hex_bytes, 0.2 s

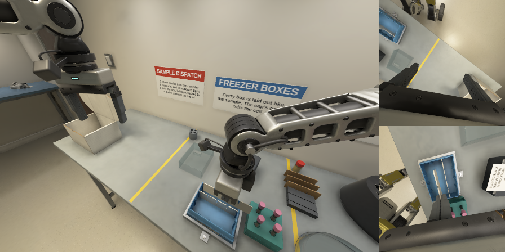R 101 348 185, 1 100 0, 50 -1 87, 1. L -240 169 305, 0 100 0, -99 0 12, 110. Base. Camera 480, 0 55 84, 100 0 0

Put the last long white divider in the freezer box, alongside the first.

8B57859028067FD7E3FFC800800800800800800000800800800
